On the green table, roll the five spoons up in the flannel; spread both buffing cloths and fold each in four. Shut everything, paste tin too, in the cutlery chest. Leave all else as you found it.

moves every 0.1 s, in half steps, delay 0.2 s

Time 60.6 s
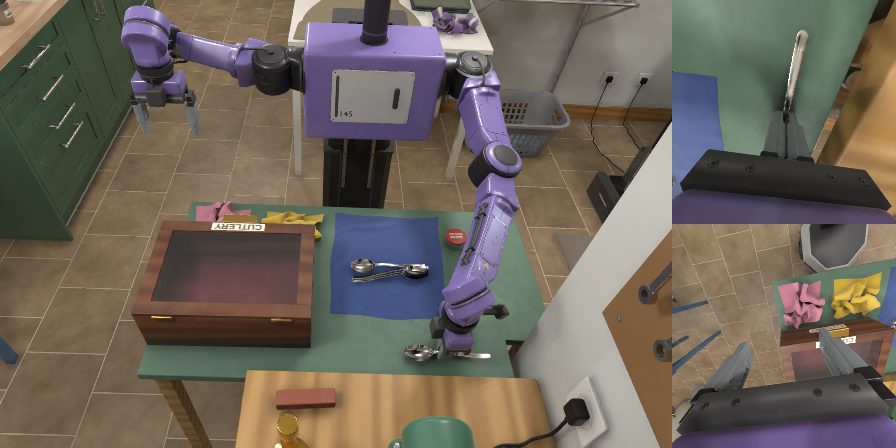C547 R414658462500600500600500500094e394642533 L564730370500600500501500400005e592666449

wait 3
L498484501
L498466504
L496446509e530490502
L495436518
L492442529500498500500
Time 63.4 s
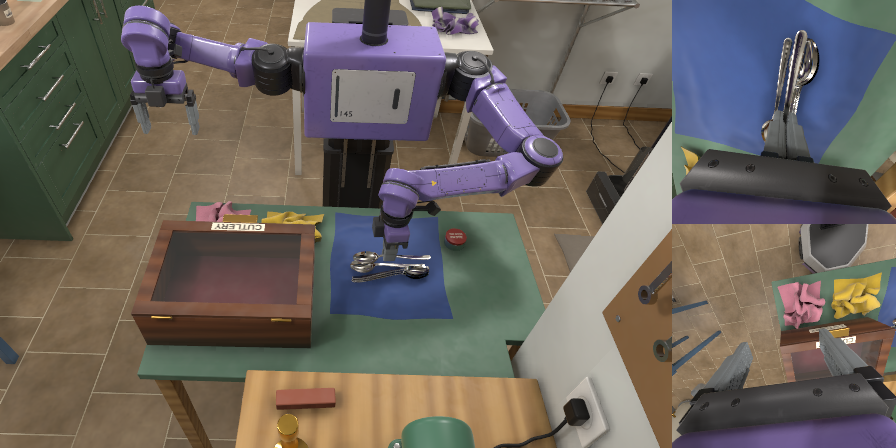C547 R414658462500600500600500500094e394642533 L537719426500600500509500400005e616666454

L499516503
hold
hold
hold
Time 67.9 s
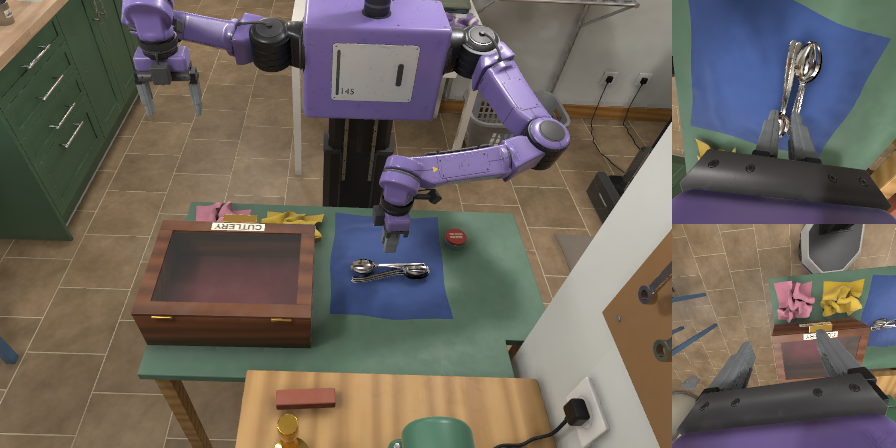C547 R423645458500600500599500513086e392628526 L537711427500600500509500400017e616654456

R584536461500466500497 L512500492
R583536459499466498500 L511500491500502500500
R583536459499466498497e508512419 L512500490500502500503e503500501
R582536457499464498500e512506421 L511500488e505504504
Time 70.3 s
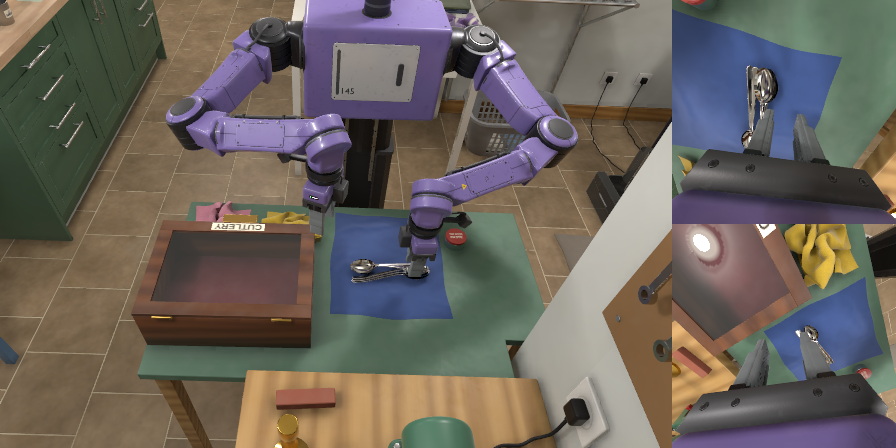C547 R501683415499600501532500595044e432651456 L551712412500600500503500400029e621654458

R570550453497466499496 L518508469
R563552457497468499500 L518510472500502500500
R553556464499468498500 L516510473e497510502
R542560469499474498500 L514512474497502499500
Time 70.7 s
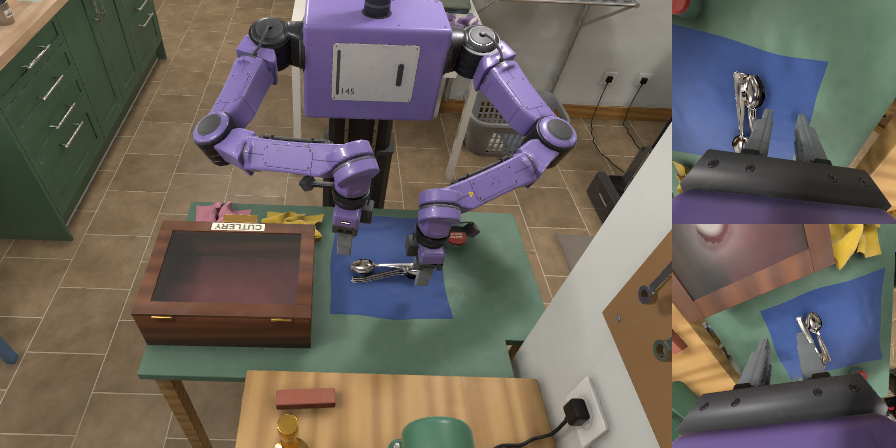C547 R513690408500600500514500599037e446657452 L554713407500600501501501400032e620655458

R531566473499480498500e552548507 L514514477497502499503
R524574478e544550513 L510520479
R519582481498494501500e536548515 L510526482
R515592483e532544517 L510532482
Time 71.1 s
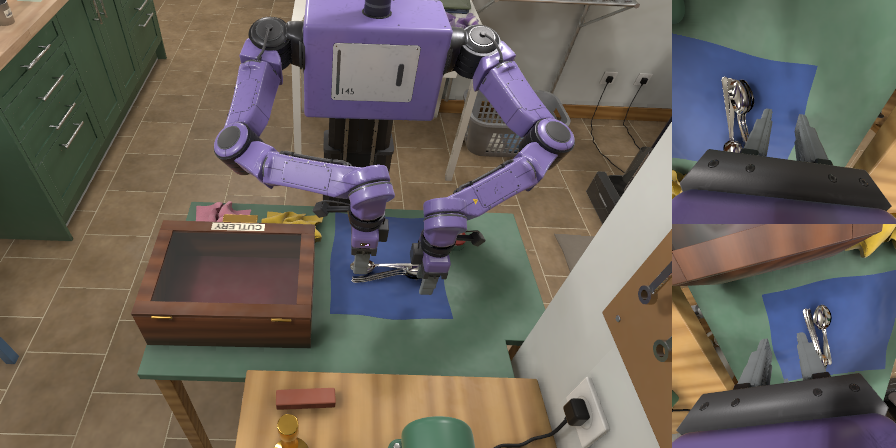C547 R519700403500600501501499600037e454663453 L556715403500600500500500400035e620656458

R514598484e528542518 L509538485
R509598487e523538518 L508540486
R506592491e518534517 L505538490
R501578494e512528516 L504530491500500500500
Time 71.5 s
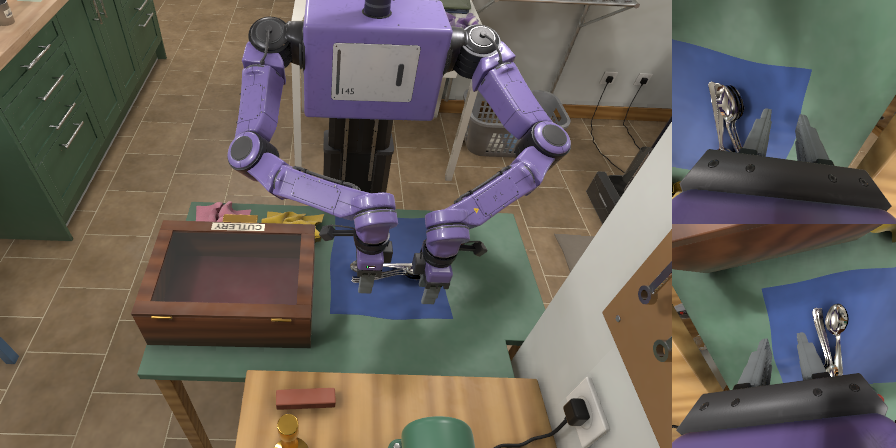C547 R522714401500600500500500600037e460670455 L558721400500600500500500400035e618659458

R499562498e509522513 L503524493
R496538498 L502516496
R497520499
hold
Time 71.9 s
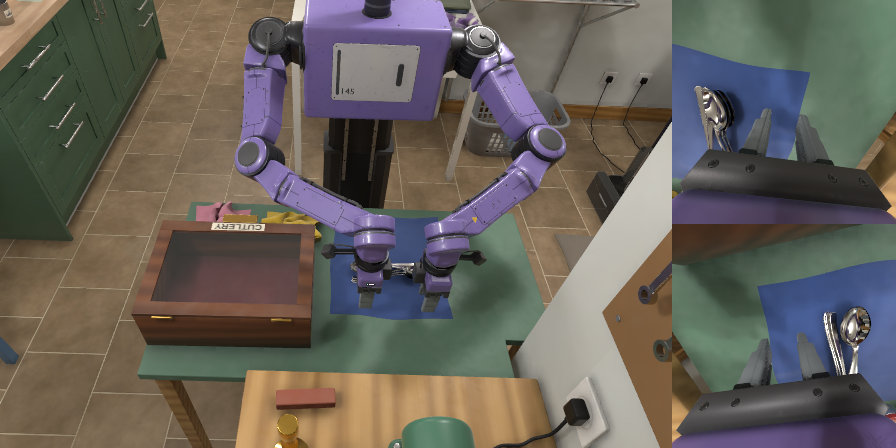C547 R523725400500600500500500600037e462673458 L558725399500600500500500400035e617661458

hold
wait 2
R500504500 L500504500
R500510500 L500510500
R500518500 L498516501
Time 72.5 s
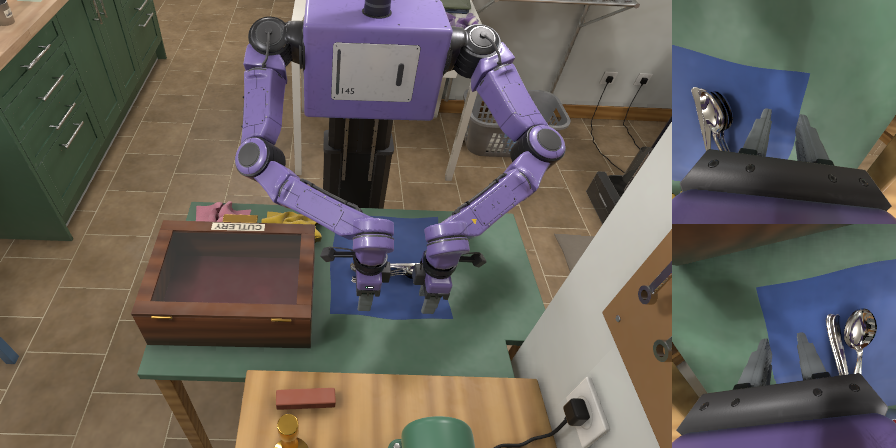C547 R522726400500600500500500600037e462674458 L558726399500600500500500400035e617661458

R500520500502500499500 L498520501
R500520500 L498520501
R501516502 L500518500
R501510502499500498500
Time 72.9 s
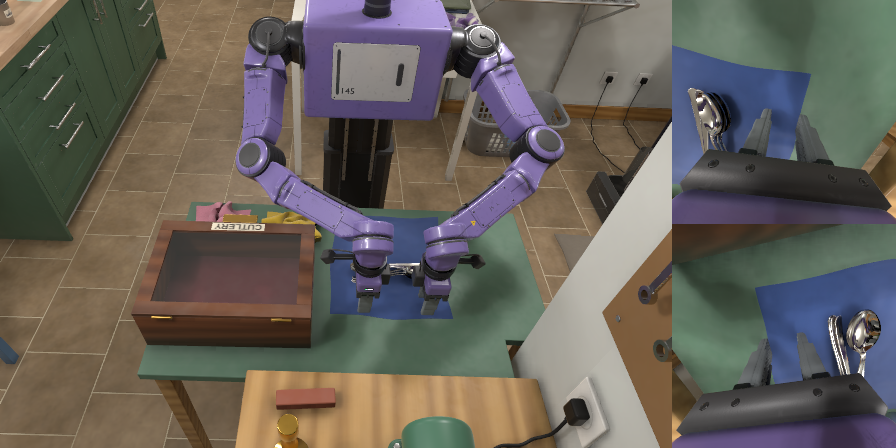C547 R522728400500600500500500600037e462674458 L558728399500600500500500400035e616662458

hold
hold
hold
hold
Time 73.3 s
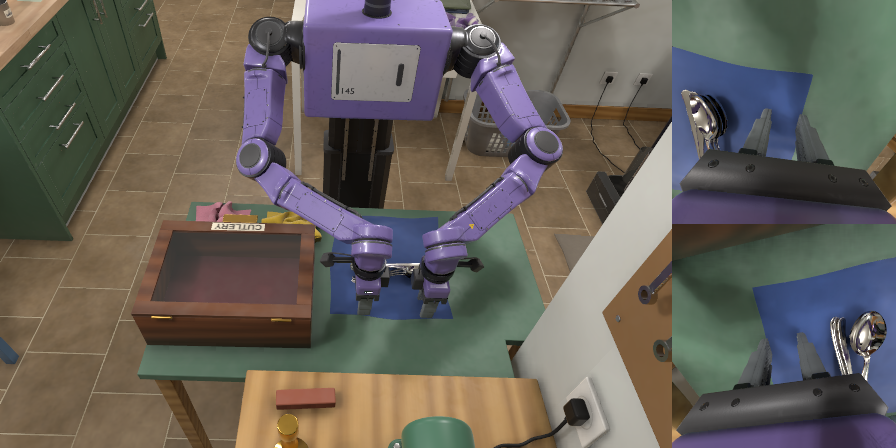C547 R523730400500600500500500600037e462675458 L558730399500600500500500400035e616662459

R500504500 L500502500
R500506500 L500504500
R500508500 L499508503
R500508500 L498508501
R500508500 L498508501
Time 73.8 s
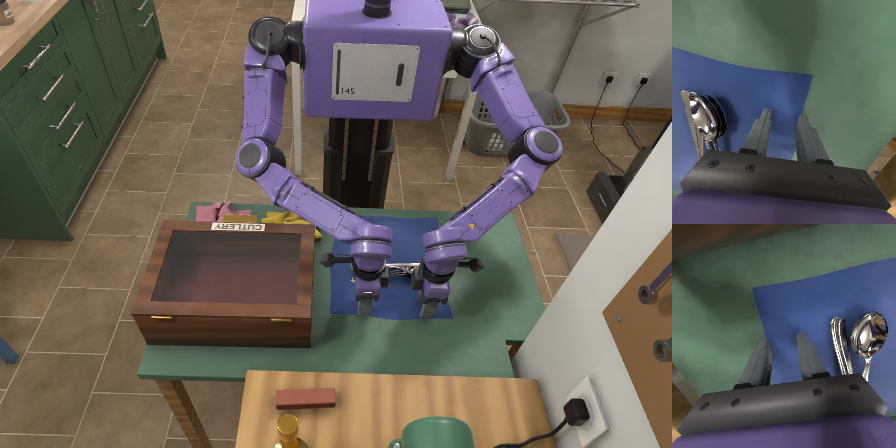C547 R523731400501600500500500600037e462675458 L558730399500600500500500400035e616662459

R500508500 L500508500
R500508500 L500508500
R498508501500500500495 L501508502500500500496
R499508503 L501508502
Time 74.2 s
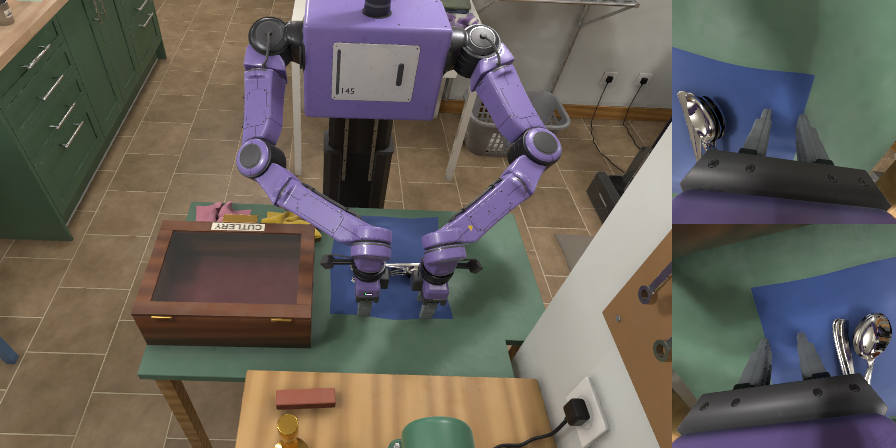C547 R523732400501600500500500600037e462675459 L558732399500600500500500400035e615663459

R499508503500500500495 L501510502500500500495
R499508506 L500510504
R499506506501500502496 L500508504500500500497
R499506506 L502508506
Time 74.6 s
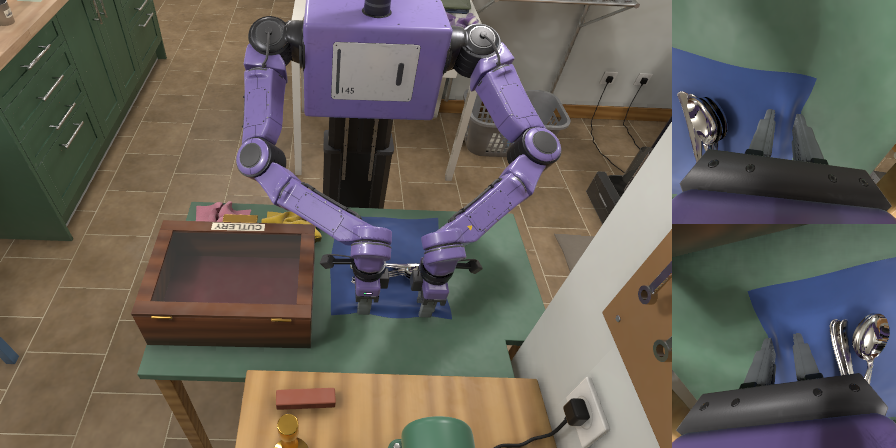C547 R523732400501600500500500600027e462675459 L558732399500600499500499400027e616663459

R500508504502500499497 L502506506502500499496
R499508506 L502508506
R499506506502500499495 L502508506500500500496
R499506506 L502506506
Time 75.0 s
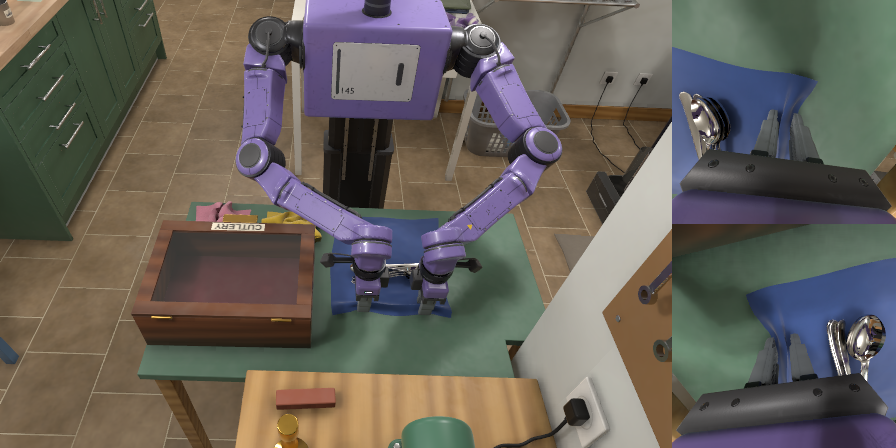C547 R523732401500600500500500600020e461675459 L558732400500600500500500400020e616663459

R499506506501502502497 L502506506500500500496
R499506506 L502508506
R499508506500502500496 L502508506502500499497
R499506506 L502506506
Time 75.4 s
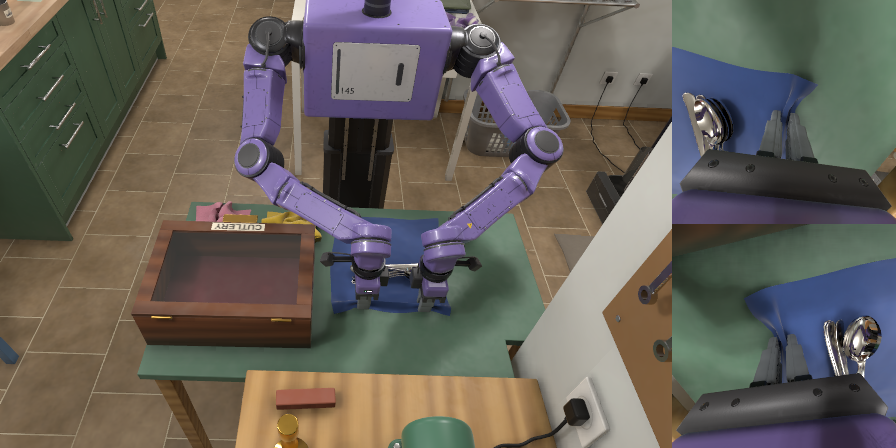C547 R523732402500600500500500600012e461675459 L558732401500600499500499400011e617663459

R499506506 L502506506503500501495
R500506507 L502508506
L502508506
R499508506 L502506506500500500500
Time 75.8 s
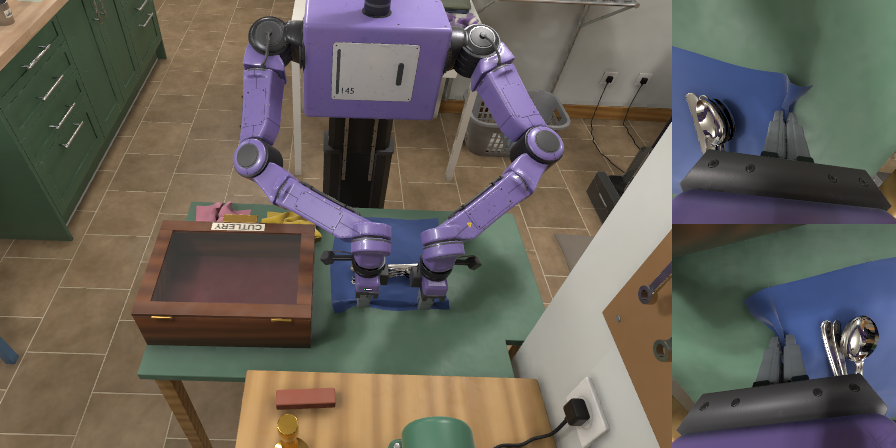C547 R523732403501600499501501600008e460676459 L558732402500600500500500400006e617663459

hold
hold
hold
hold
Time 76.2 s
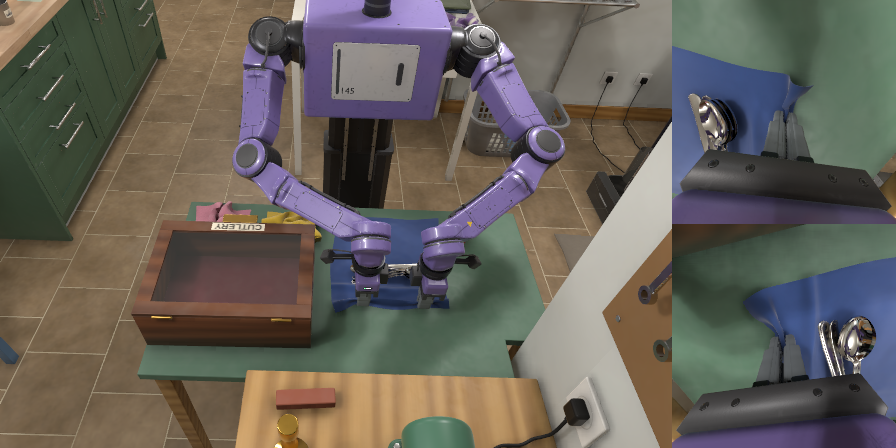C547 R523732403501600499501501600008e460676459 L558732402500600499500499400006e618663460

hold
R498500501500500500500 L501500502500500500500
R498494501498500501500 L500494504497500499500
R499484503494498502500 L502482506493500500500
R499472506488498500500 L502472511487500499500
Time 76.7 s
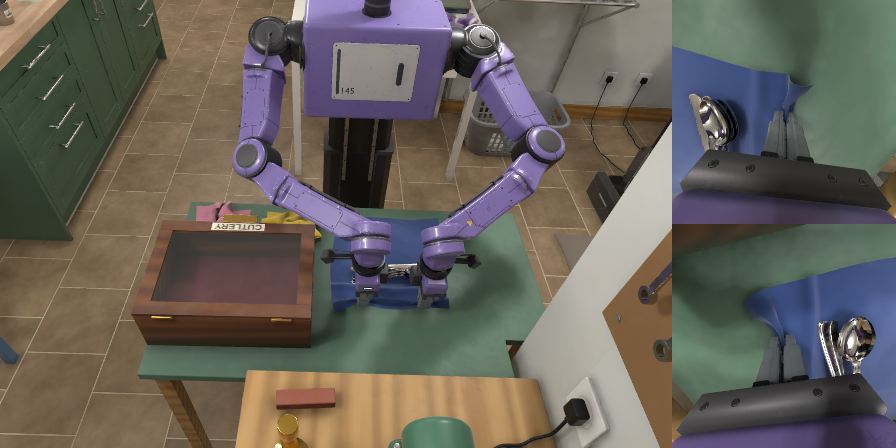C547 R523732404501600499501501600008e459676459 L558732403500600499500499400006e618662460

R499464510482498502500 L501464516483500499500
R499460517479500501500e468506509 L500462522480500498500
R500462522477500501500 L501462523478500500500
R500464526476500499500 L501464523477500501500e537494521
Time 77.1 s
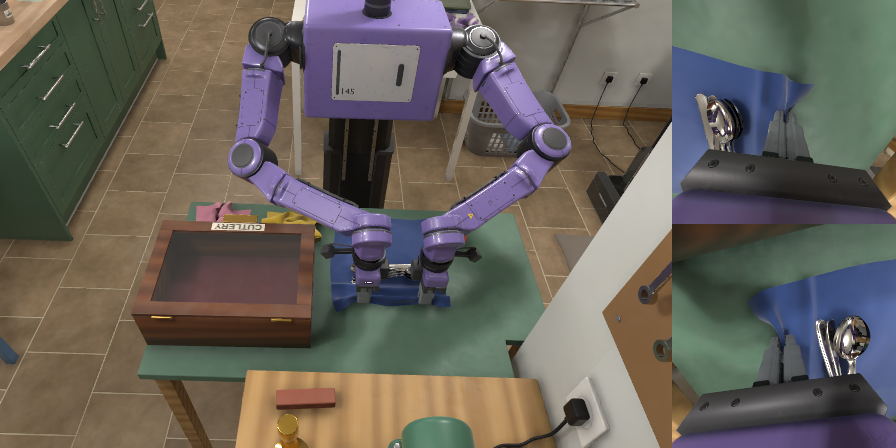C547 R523728405500600493500507600008e455675460 L558728404500600492500492400005e623660461

R498468527474500500500 L500468526475500502500e537496524
R500472531474500500500 L499470529472500501500e536500527
R500474533472500501495 L500474533471500499500
R501476535472500501500 L499476536471500499500
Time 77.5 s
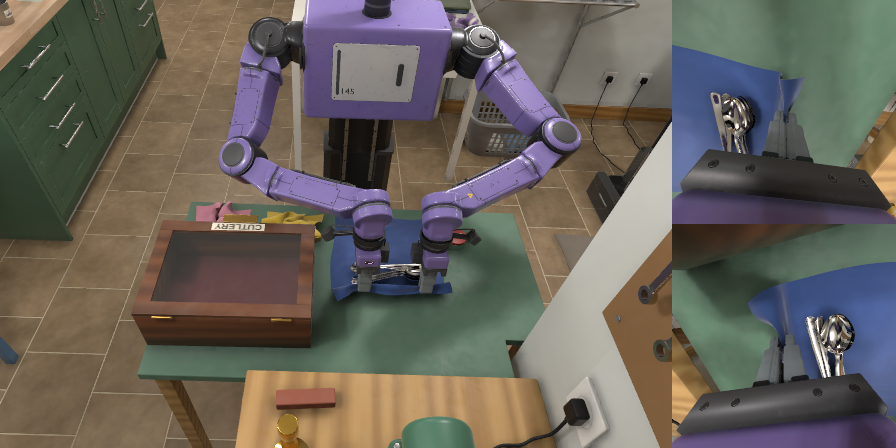C547 R522722408500598479500521598008e449677462 L558722408500598479500479402005e629659465

R499478536469500500500 L500480538471500499500
R500484538471500499500e474512519 L502484537471500499500
R499490536471500499500e476516522 L501490535471500499500
R499496536471500499500 L501496535471500499500
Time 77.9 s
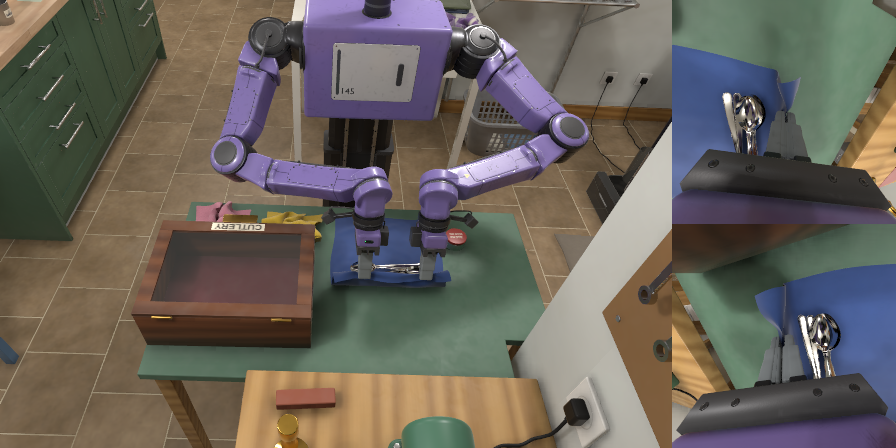C547 R523718414500593464500536593006e444678464 L558718413500593464500464407002e634659469

R501500535469500500500 L501502535469500500500
R501504535469500500500 L499506536469500500500
R501506535469500500500 L499508536469500500500
R500510533469500500500 L500508533469500500500e513524527
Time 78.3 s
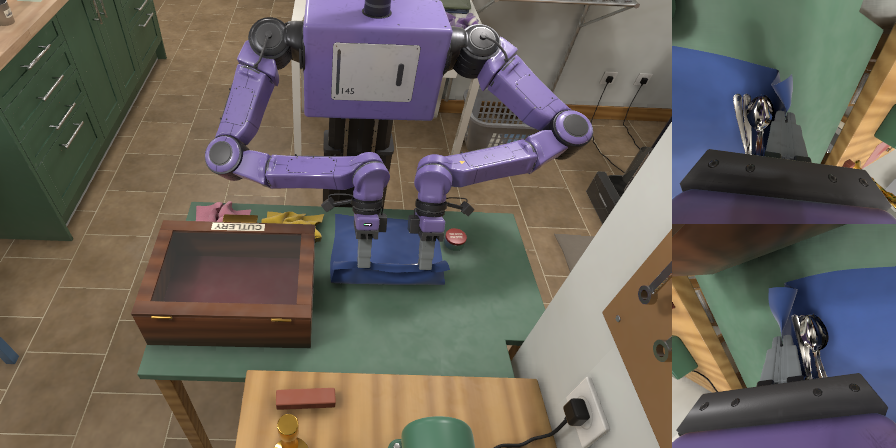C547 R523718419500586449500551586002e441680467 L558718419500586449500449414002e638660473

R500512533469500500500 L502510532469500500500e511526529
R499514532471500499500 L500512533471500499500e507528526
R499514529472500501500 L499514529472500501500
R500516526477500501500 L500516526474500500500
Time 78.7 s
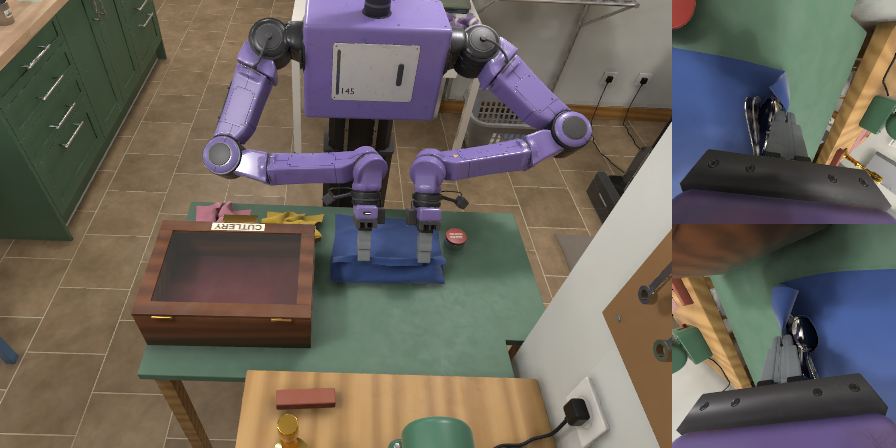C547 R523719425500576435500565576002e439683470 L558719424500576436500436424002e639664478

R500514522479500501500 L498514520478500500500
R501512516484500501500 L499512517484500501500
hold
L500504504496500500500
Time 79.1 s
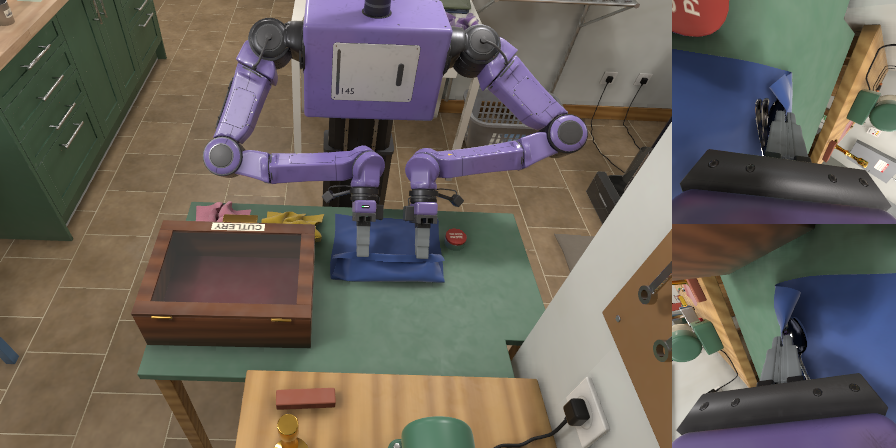C547 R522721429500567426500574567002e438684472 L558721428500567426500426433002e640667480

hold
hold
hold
R499496498499500498507 L499496498500500500507
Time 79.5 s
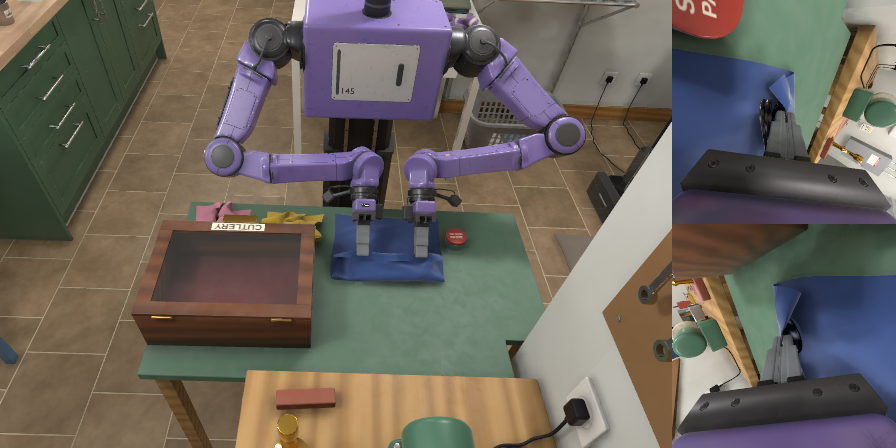C547 R523722429500565424500576565002e439685473 L558722429500565424500424435002e640668481

R500492496499502498520 L500492496499500498520
R500488493497502499500 L498486494
R500486493 L500486496497500499500
R501488502e502506506 L499486503
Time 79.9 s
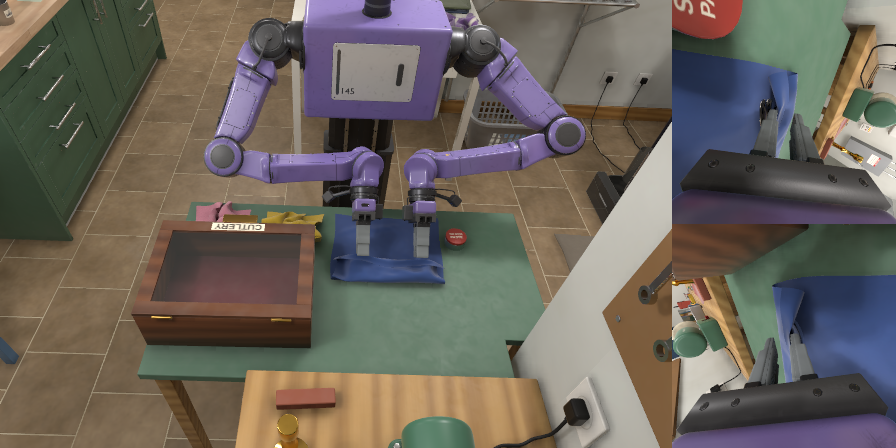C547 R522721429500565424500576565022e439684473 L558722429500565424500424435022e639667480

R500490512500500500504 L500490512498500501504
R500492522 L500490519
R499492524e498502501 L502492525
R500492526 L500494526502500499500
